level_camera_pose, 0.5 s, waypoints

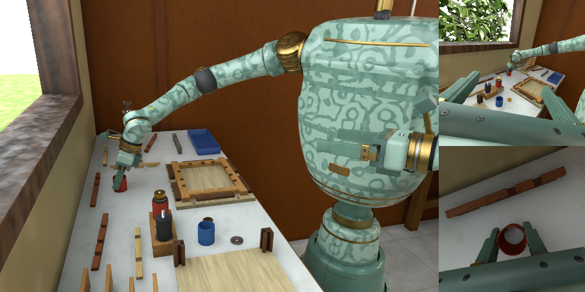R -321 499 960, -36 93 -5, -13 0 99, 41. L 217 201 571, -81 7 58, 58 9 81, 110. Base. Camera 527, 1 36 93, 100 -2 0
R420625490464593495487500599041 L554550393419507558558509581110 B500500500

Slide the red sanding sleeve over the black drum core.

R421616488464593495486499599035
